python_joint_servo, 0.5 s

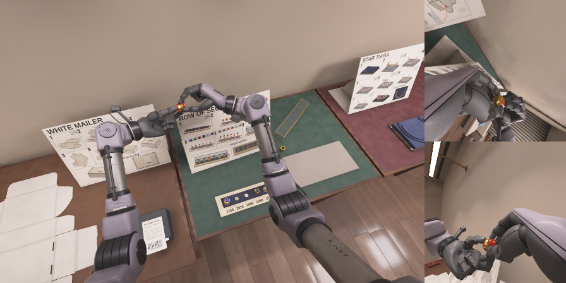R joints 34 4 80 87 -60 -27, 660 -58 377, 11 91 -39, 70 21 68, 11, tips 14 33 124, 22 61 126, 5 57 125, -12 43 56, -28 40 51. L joints 39 -7 70 68 -77 87, 658 -29 367, -1 -92 39, -46 35 82, 18, tips 15 -31 124, 22 -65 125, 5 -62 124, -12 -43 56, -28 -40 51. Torso joints 581. Base. Head -17 60. Camera 223 -20 877, 47 -15 -87, -30 -96 0
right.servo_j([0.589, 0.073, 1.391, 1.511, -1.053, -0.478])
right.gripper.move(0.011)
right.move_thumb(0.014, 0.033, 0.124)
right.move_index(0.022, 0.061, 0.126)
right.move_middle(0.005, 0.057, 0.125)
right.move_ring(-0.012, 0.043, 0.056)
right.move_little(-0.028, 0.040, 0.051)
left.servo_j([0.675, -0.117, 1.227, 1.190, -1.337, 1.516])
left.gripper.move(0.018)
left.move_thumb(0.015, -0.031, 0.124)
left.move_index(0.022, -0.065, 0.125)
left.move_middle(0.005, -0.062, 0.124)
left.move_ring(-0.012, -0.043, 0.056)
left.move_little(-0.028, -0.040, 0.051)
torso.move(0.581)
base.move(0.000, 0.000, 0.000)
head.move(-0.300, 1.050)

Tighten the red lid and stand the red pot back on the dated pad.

right.servo_j([0.590, 0.073, 1.392, 1.509, -1.054, -0.476])
right.gripper.move(0.000)
right.move_thumb(0.017, 0.039, 0.122)
right.move_index(0.022, 0.055, 0.124)
right.move_middle(0.005, 0.056, 0.124)
right.move_ring(-0.012, 0.043, 0.057)
right.move_little(-0.027, 0.040, 0.052)
left.servo_j([0.676, -0.117, 1.226, 1.190, -1.336, 1.514])
left.gripper.move(0.021)
left.move_thumb(0.015, -0.030, 0.124)
left.move_index(0.022, -0.066, 0.125)
left.move_middle(0.005, -0.063, 0.124)
left.move_little(-0.027, -0.040, 0.052)
